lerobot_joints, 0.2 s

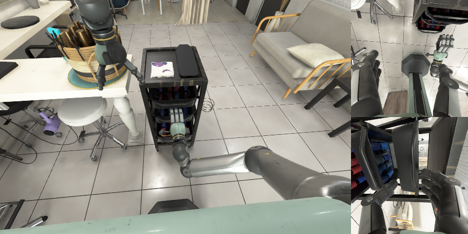R joints 39 18 -104 84 81 -41 33, 613 -51 712, 99 0 -11, 11 0 99, 52, tips 0 -35 145, 23 34 146, 0 34 146, -23 34 146. L joints 133 20 -127 89 -72 40 -118, 570 159 994, 0 0 -100, 0 -100 0, 126, tips 0 76 145, 23 -74 147, 0 -74 147, -23 -74 147. Torso joints 603. Camera 129 -6 1322, 61 -5 -79, -9 -100 0
{"right_j1.pos": 39.0, "right_j2.pos": 18.4, "right_j3.pos": -103.6, "right_j4.pos": 84.5, "right_j5.pos": 81.0, "right_j6.pos": -41.2, "right_j7.pos": 32.6, "right_grip.pos": 41, "right_thumb_x.pos": 0.0, "right_thumb_y.pos": -35.5, "right_thumb_z.pos": 144.8, "right_index_x.pos": 23.0, "right_index_y.pos": 34.3, "right_index_z.pos": 146.3, "right_middle_x.pos": 0.0, "right_middle_y.pos": 34.3, "right_middle_z.pos": 146.3, "right_ring_x.pos": -23.0, "right_ring_y.pos": 34.3, "right_ring_z.pos": 146.3, "left_j1.pos": 133.4, "left_j2.pos": 20.3, "left_j3.pos": -126.8, "left_j4.pos": 89.3, "left_j5.pos": -72.0, "left_j6.pos": 40.2, "left_j7.pos": -117.8, "left_grip.pos": 100, "left_thumb_x.pos": 0.0, "left_thumb_y.pos": 75.7, "left_thumb_z.pos": 144.9, "left_index_x.pos": 23.0, "left_index_y.pos": -74.0, "left_index_z.pos": 146.6, "left_middle_x.pos": 0.0, "left_middle_y.pos": -74.0, "left_middle_z.pos": 146.6, "left_ring_x.pos": -23.0, "left_ring_y.pos": -74.0, "left_ring_z.pos": 146.6, "t1.pos": 602.8}

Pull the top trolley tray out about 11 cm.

{"right_j1.pos": 39.3, "right_j2.pos": 18.5, "right_j3.pos": -103.1, "right_j4.pos": 84.0, "right_j5.pos": 79.8, "right_j6.pos": -41.4, "right_j7.pos": 33.5, "right_grip.pos": 37, "right_thumb_x.pos": 0.0, "right_thumb_y.pos": -31.5, "right_thumb_z.pos": 144.8, "right_index_x.pos": 23.0, "right_index_y.pos": 30.3, "right_index_z.pos": 146.3, "right_middle_x.pos": 0.0, "right_middle_y.pos": 30.3, "right_middle_z.pos": 146.3, "right_ring_x.pos": -23.0, "right_ring_y.pos": 30.3, "right_ring_z.pos": 146.3, "left_j1.pos": 133.4, "left_j2.pos": 20.3, "left_j3.pos": -126.8, "left_j4.pos": 89.3, "left_j5.pos": -72.0, "left_j6.pos": 40.2, "left_j7.pos": -117.9, "left_grip.pos": 100, "left_thumb_x.pos": 0.0, "left_thumb_y.pos": 75.7, "left_thumb_z.pos": 144.9, "left_index_x.pos": 23.0, "left_index_y.pos": -74.0, "left_index_z.pos": 146.6, "left_middle_x.pos": 0.0, "left_middle_y.pos": -74.0, "left_middle_z.pos": 146.6, "left_ring_x.pos": -23.0, "left_ring_y.pos": -74.0, "left_ring_z.pos": 146.6, "t1.pos": 602.8}
